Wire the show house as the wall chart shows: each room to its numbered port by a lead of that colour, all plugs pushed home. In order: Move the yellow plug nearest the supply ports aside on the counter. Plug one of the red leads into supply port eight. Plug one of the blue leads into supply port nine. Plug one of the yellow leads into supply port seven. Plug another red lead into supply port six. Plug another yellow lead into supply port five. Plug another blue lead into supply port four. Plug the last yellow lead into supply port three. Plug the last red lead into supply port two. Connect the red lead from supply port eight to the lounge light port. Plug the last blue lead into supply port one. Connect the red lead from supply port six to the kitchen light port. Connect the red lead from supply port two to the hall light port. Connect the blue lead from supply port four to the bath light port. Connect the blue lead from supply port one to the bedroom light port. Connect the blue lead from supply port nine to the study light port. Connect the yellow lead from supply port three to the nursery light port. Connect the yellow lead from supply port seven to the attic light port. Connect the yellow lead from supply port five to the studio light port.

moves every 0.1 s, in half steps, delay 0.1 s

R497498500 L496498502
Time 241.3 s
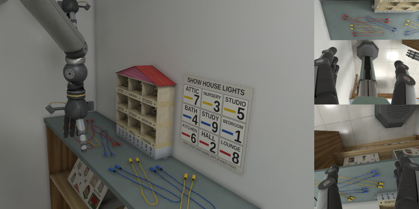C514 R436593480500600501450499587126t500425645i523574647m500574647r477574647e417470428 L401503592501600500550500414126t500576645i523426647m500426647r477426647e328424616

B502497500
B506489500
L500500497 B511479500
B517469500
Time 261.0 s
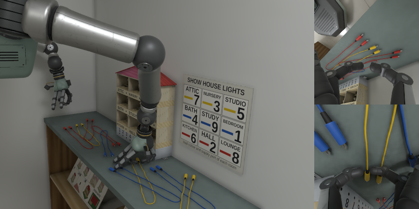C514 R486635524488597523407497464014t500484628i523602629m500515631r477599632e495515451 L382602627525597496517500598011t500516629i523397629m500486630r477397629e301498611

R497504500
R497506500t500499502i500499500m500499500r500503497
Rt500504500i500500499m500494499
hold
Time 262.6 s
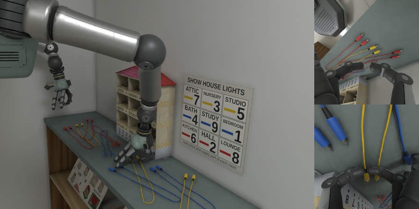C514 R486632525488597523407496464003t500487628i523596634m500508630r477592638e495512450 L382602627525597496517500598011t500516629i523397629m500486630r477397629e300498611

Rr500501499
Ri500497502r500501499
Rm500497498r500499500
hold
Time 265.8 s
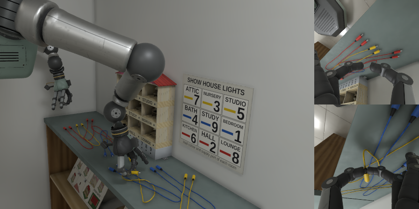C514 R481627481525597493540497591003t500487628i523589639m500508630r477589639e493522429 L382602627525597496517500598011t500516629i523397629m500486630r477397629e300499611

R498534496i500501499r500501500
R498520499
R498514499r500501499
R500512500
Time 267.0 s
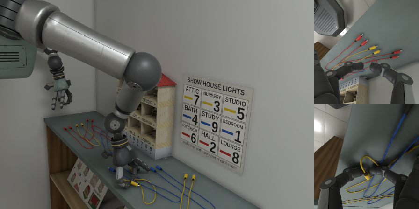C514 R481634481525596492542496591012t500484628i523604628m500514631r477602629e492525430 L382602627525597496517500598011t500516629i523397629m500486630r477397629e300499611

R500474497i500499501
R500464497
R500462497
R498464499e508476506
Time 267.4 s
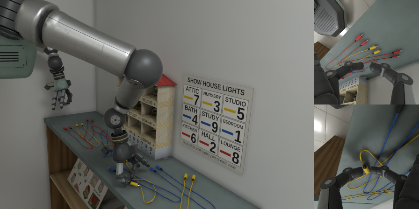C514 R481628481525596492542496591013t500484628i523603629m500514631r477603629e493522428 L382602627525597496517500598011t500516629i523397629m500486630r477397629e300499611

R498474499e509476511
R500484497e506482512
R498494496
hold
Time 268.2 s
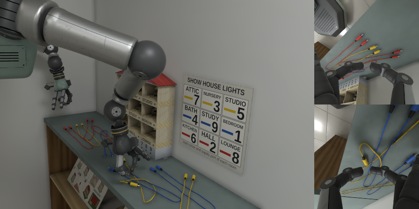C514 R481623481525596492542497591013t500484628i523603629m500514631r477603629e494518430 L382602627525597496517500598011t500516629i523397629m500486630r477397629e300499611

hold
hold
hold
hold
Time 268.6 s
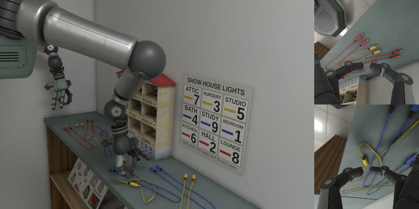C514 R481623481525596492542497591013t500484628i523603629m500514631r477603629e494518430 L382602627525597496517500598011t500516629i523397629m500486630r477397629e300499611

R502490494500494500500 L509498491
R504476491500484500500 L521498481500502500500
R509456484500470500500 L542498466500506500500
R515440479500458500500 L558498453500508500500
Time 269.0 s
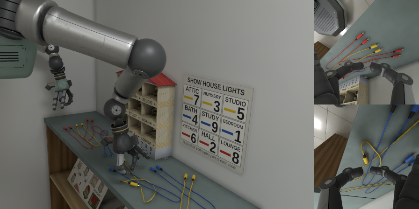C514 R482620480526596494534497594013t500484628i523603629m500514631r477603629e495514425 L386602624525597495518500598011t500516629i523397629m500486630r477397629e305498613

R519432474499444502500 L577498440497508500500
R520432468499434502500 L590498429497510500500
R522448469500432500500e471452403 L594498427500512500500
R522466469498430499500e465466401 L595498425500512500500
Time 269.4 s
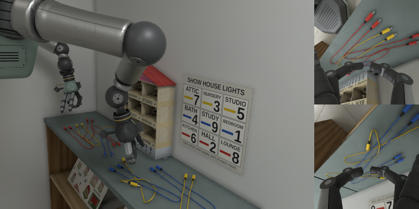C514 R486605474526597505490497599013t500484628i523603629m500514631r477603629e491503405 L404602611524597492526501597011t500516629i523397629m500486630r477397629e325496623

R522484469497432500500e458484411 L590498429497510500500
R522494466499430502500e450488418 L595500428497512500500
R523498467500428500500e452488429 L595510428498512499500
R525500469501428498500e457488440 L594524427498512499500
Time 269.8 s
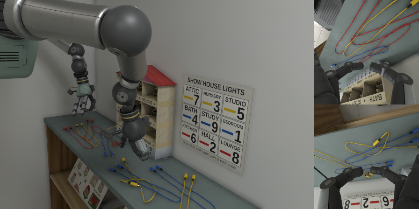C514 R492602468520597516441498581013t500484628i523603629m500514631r477603629e481499387 L425603596523597489534502594011t500516629i523397629m500486630r477397629e353495628

R522500469500430500500 L591544430498510499500
R521498471498432499500 L590562432498510499500
R520498475500438497500 L581570437498510499500
R517498480501450498500 L566564449498508499500
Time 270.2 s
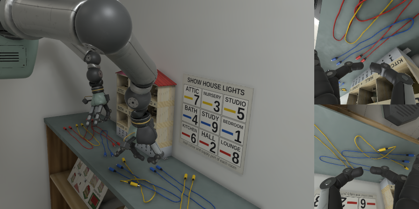C514 R497602462510597524408499540013t500484628i523603629m500514631r477603629e474498379 L446614580522597486542503591011t500516629i523397629m500486630r477397629e380504622

R509498487500464500500 L543546467500506500500
R503498492498478499500 L523528482
R500498497 L507512493
R496496499500498500500 L500502500
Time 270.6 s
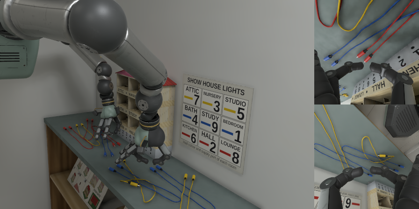C514 R499603459504597526402500518013t500484628i523603629m500514631r477603629e474498378 L455623574521597486545504589011t500516629i523397629m500486630r477397629e389509617

hold
R497498500
hold
hold
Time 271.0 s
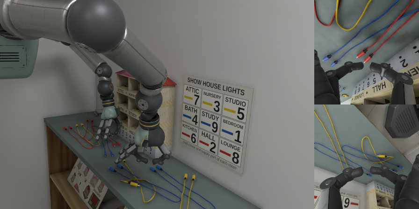C514 R499602459504597526402500517013t500484628i523603629m500514631r477603629e473497378 L455623574521597486545504589011t500516629i523397629m500486630r477397629e389509617

hold
R496500502 L496500502
hold
hold
hold
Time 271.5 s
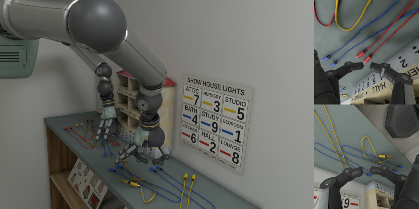C514 R499603459504597526402500517013t500484628i523603629m500514631r477603629e474498378 L455623574521597486545503589011t500516629i523397629m500486630r477397629e389509617

L498504506
L498512513498502499500
L499524522
L499536526501502498500
L499538519501502498500
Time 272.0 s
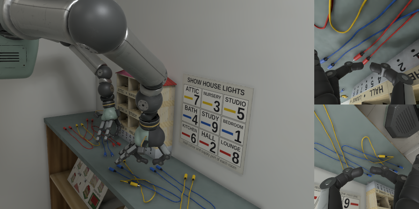C514 R499603459504597526402500517013t500484628i523603629m500514631r477603629e474498378 L455628577521597485546504589011t500516629i523397629m500486630r477397629e389512617

L497536510
R497498500 L499524504
L499514502
L502506497
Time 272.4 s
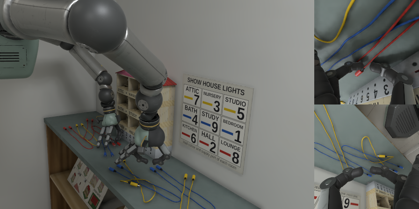C514 R499603459504597526402500517013t500484628i523603629m500514631r477603629e474498378 L455634579522597485546503589011t500515629i523397629m500487630r477397629e389515616

L505504493
L509504487m500498502
L511504481t500501501
L510508483m500497503
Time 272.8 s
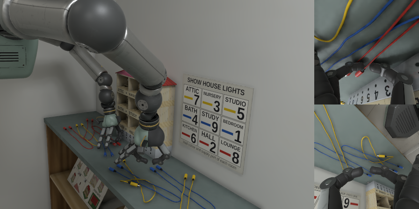C514 R499602459504597526402500517013t500484628i523603629m500514631r477603629e474498378 L457634578522596485546503589009t500515628i523397629m500488629r477397629e391516615

L508512486m500496503
L503512492t500502502m500496504
L502512494m500495505
Lm500494505
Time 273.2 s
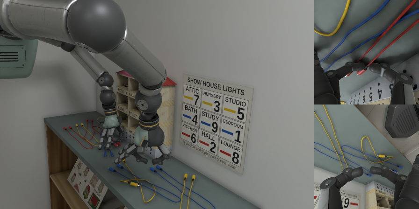C514 R499602459504597526402500517013t500484628i523603629m500514631r477603629e474498378 L458635576522596485546503589008t500514628i523397629m500489628r477397629e392517614

Lt500503503
Lm500493506
L501510496
L501504496t500504503m500492506
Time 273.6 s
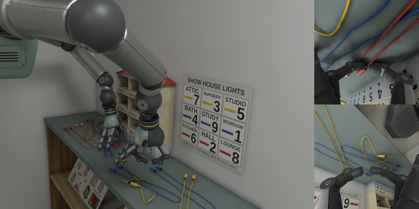C514 R499602459504597526402500517013t500484628i523603629m500514631r477603629e474498378 L458635576522596485546503589008t500514628i523397629m500489629r477397629e392517614

L501500496t500504503m500491506
L502504497t500504503m500492505e512498494
Lt500498501m500502501
L501506498t500495501m500506500
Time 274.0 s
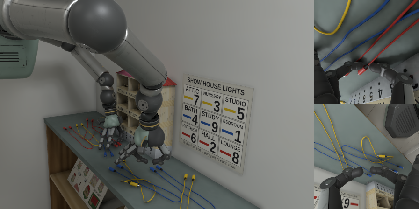C514 R499602459504597526402500517013t500484628i523603629m500514631r477603629e474497378 L458634576522596485546503589012t500515629i523397629m500485631r477397629e392516614

Lt500495500m500506499
Lt500496500m500506499
Lt500500501m500503500
Lt500501500i500502501m500503499r500502501
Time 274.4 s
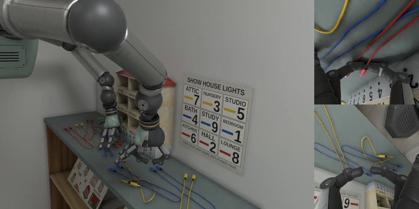C514 R499603459504597526402500517013t500484628i523603629m500514631r477603629e474497378 L459634576522596485546503589002t500511628i523397629m500490631r477397629e393516614

Lt500499499i500506505m500505497r500506505
Li500506505m500505497r500506505
L497502498i500506505r500506505
L496498499i500506505r500506505
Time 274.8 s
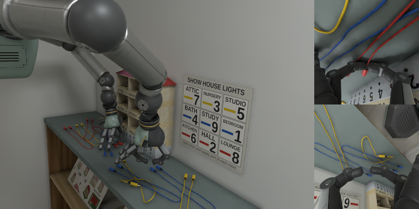C514 R499603459504597526402500517013t500484628i523603629m500514631r477603629e474497378 L459635576522596485546503589001t500511628i523399630m500492630r477403633e393516614

L497492500i500506505r500507505
L497482500t500498499i500506505m500504498r500507504
L497478500i500506505r500506504
L497482500t500499500i500507505m500502499r500505503
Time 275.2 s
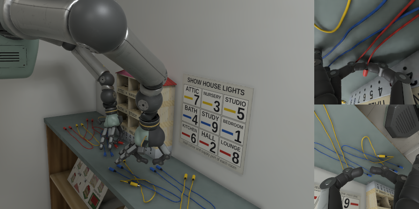C514 R499603459504597526402499517013t500484628i523603629m500514631r477603629e474497378 L458632576522597485546503589001t500511628i523405635m500492630r477411639e392514615

L498488499i500504503r500501501
Li500501501r500499499
Lr500497498
Li500498499
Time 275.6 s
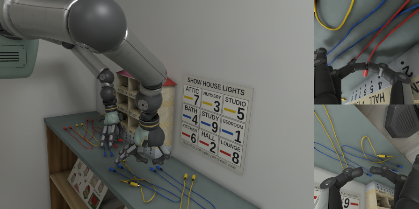C514 R499603459504597526402500517013t500484628i523603629m500514631r477603629e474497378 L458630575522596485546503589001t500511628i523408638m500492630r477412640e392513615

L497498500i500497497
hold
hold
hold
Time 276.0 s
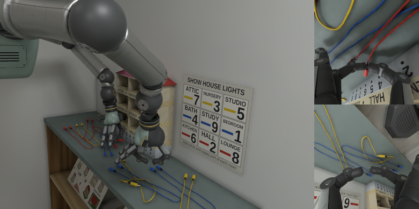C514 R499603459504597526402500517013t500484628i523603629m500514631r477603629e474497378 L458630575522596485546503589001t500511628i523409638m500492630r477411639e392513615

L494492501496500492500
L494482498492498484500
L493470493487494476500
L497460483482486470500
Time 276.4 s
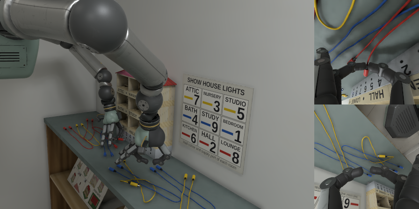C514 R499603459504597526402499517013t500484628i523603629m500514631r477603629e474497378 L458628575529594482546503589001t500511628i523409639m500492630r477411639e384513619

L507462466483472476500
L520470448488458486500e491518499
L532484427490446497500e538530478
L539494415489438505500e567540461
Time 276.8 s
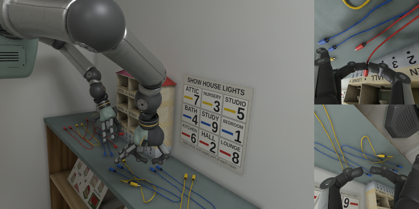C514 R499602459504597526402500517013t500484628i523603629m500514631r477603629e474498378 L461620566547586482523508597001t500511628i523409639m500492630r477410639e380517619

L540498408487434508500
L540500413488434506500
L538504419488438504500
L534510428489444502500t500498499m500503499
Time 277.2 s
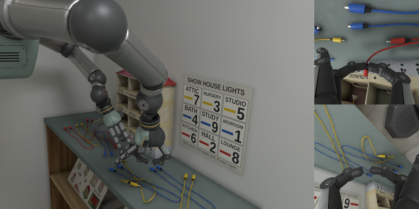C514 R499603459504597526402499517013t500484628i523603629m500514631r477603629e474498378 L471621547549587498473517595001t500511628i523409639m500492630r477410639e397530605

L527524448492458501500e546546435
L523536467492470501500i500496497r500501500e533534447
L520538492493486507500
L519532508491498513500
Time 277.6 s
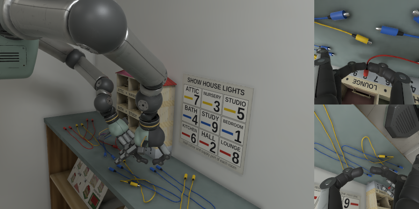C514 R499603459504597526402500517013t500484628i523603629m500514631r477603629e474498378 L478627537546588506447522582001t500511628i523409639m500492630r477411639e404538594

L518520513485506521500
L516508512480510528500i500496497r500499500
L512500511483508524500
L504498505487504518500r500499500
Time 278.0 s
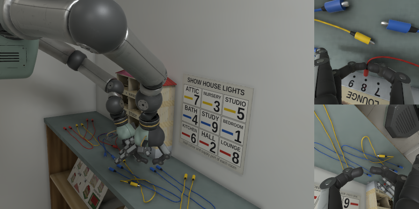C514 R499603459504597526402500517013t500484628i523603629m500514631r477603629e474498378 L482631539531595494447523581001t500511628i523408638m500492630r477411639e408536591

L499498502
hold
hold
L498500503500500500500
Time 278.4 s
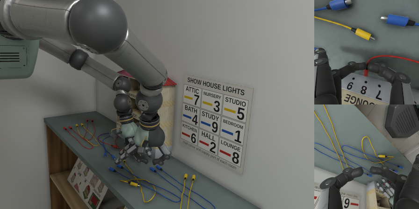C514 R499603459504597526402500517013t500484628i523603629m500514631r477603629e474498378 L482631540525596490446523581001t500511628i523407637m500492630r477410639e409536591

L499500502
hold
hold
hold
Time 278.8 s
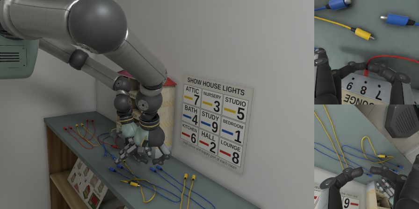C514 R499603459504597526402499517013t500484628i523603629m500514631r477603629e474498378 L482632540525596490446523581001t500511628i523407637m500492630r477410639e409536590

L496496502
L498494503
L501490506
L504490508
L507492510
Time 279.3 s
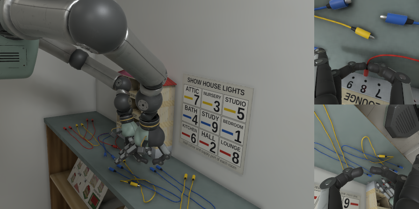C514 R499603459504597526402500517013t500484628i523603629m500514631r477603629e474498378 L483630540525596490446523581001t500511628i523407637m500492630r477410639e409535591

L510496510
L509500509
L508502506
L505502506
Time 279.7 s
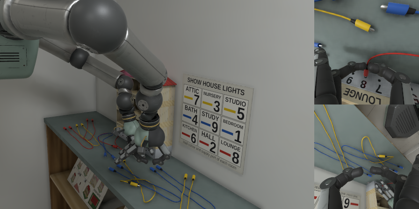C514 R499603459504597526402500517013t500484628i523603629m500514631r477603629e474498378 L485630542525596490446523581001t500511628i523407637m500492630r477410639e410535590

L502500504
hold
hold
L499500502501500498500t500499500
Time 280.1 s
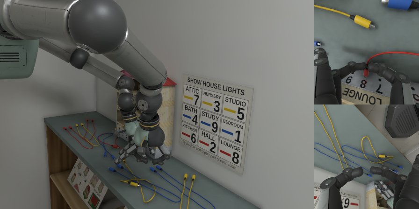C514 R499603459504597526402500517013t500484628i523603629m500514631r477603629e474498378 L486630543525596490446523581001t500511628i523407637m500492630r477410639e410535590

L500500503503500495500t500498499m500505497r500501501
L503500502506502492500t500497499i500500499r500504502
L505498503505502489500i500502501m500506496r500505503
L507496507504500491500i500502502r500505503
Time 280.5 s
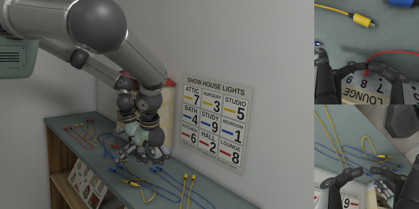C514 R499603459504597526402500517013t500484628i523603629m500514631r477603629e474498378 L486631543530595493448523583001t500511629i523410639m500492630r477413641e409535591

L512496511r500506503
L516494512502500497500i500499499
L518492513
L517492514i500503502r500504502
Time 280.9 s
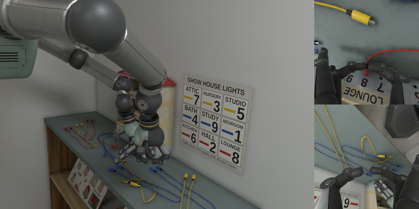C514 R499602459504597526402500517013t500484628i523603629m500514631r477603629e474498378 L488631544532595494449522583001t500511629i523411640m500493630r477419644e409535591

L514494512i500504503
hold
L512492511i500501500
Li500498499
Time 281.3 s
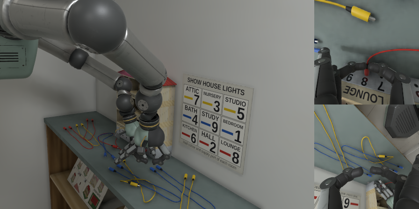C514 R499602459504597526402500517013t500484628i523603629m500514631r477603629e474498378 L488631544531595494449522583001t500511629i523414642m500492630r477422645e409535591

R499498502
hold
L509494509
L504494505
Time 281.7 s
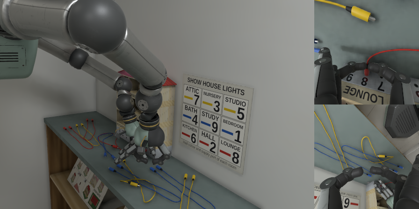C514 R499602459504597526402500517013t500484628i523603629m500514631r477603629e474498378 L488631544532595494449522583001t500511629i523413641m500492630r477422645e409535591

L499496502500500500500
L494498501m500505498
L493498500t500499499i500499500m500502499
R496498502 L492496497t500501500m500499500
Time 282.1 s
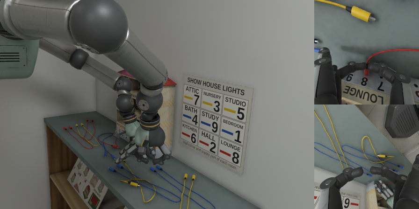C514 R499603459504597526402499517013t500484628i523603629m500514631r477603629e474498378 L488631544531595494449522583001t500511629i523413641m500492630r477422645e409535591

R497498510500494500500 L491494496
R500498524500488500500 L491492496t500502500i500500501m500499500
R504498547500476500500 L489488495t500502500i500499500m500497500r500497499e503492502
R507500569500466500500 L483482493t500504500i500492494m500495500r500487493e503488507
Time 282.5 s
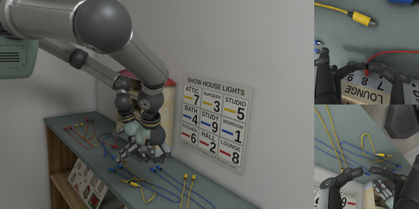C514 R500603465501596526400499507013t500484628i523603629m500514631r477603629e478498383 L486629543531595494449522583004t500513629i523412641m500491630r477421645e409534592

R511510591499456502500 L477476494500502500500t500503500i500493495m500495500r500486492
R512522604499448502500 L470470501500504500500i500492494r500487491
R513542610499446502500e563516633 L457454519502506501500i500491493r500488491
R512558607499448502500e552524645 L441438539503510502500i500492493r500490492
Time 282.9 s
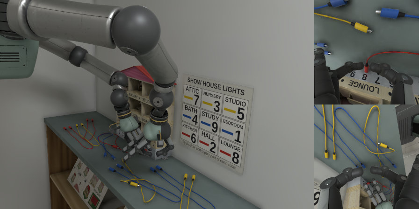C514 R503609486490597524405498470013t500484628i523603629m500514631r477603629e492500407 L480622543531595494451522585011t500516629i523403634m500486630r477405635e405531598

R509564595500454500500 L424424559503514502500
R506562578500462500500 L411418574506518502500r500496497
R503544551500474500500 L404430579506520502500
R501524530501484498500 L403448581505520503500i500497498r500499499
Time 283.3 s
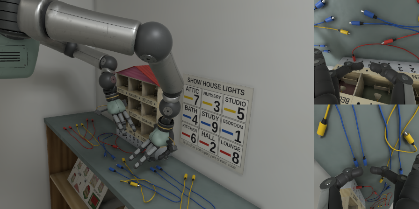C514 R504622504482596519418496444013t500484628i523603629m500514631r477603629e497507432 L461606559530595493462518591012t500516629i523401632m500486630r477398629e389520614

R501510513 L404470579505520503500
L403486581508520503500i500496497e393466544
L406496581506518502500e390464535
L405500582506518502500
